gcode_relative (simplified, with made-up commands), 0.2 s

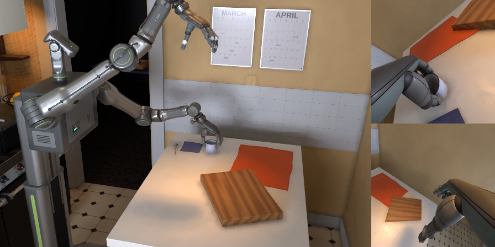R 708 57 1666, 0 0 -100, 100 0 0, 114, tips 18 -13 147, 25 124 148, 5 125 149, -15 125 145, -33 123 122. L 699 535 968, 0 0 -100, -100 0 0, 57, tips 19 -19 148, 25 -93 149, 4 -95 149, -15 -88 145, -33 -90 130. Camera 1033 -1508 1992, -22 89 -39, 97 24 1

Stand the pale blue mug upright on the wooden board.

T2 G91 G1 X2.1 Y-0.8 Z37.9 A0.0 B0.0 C0.0 S41.8
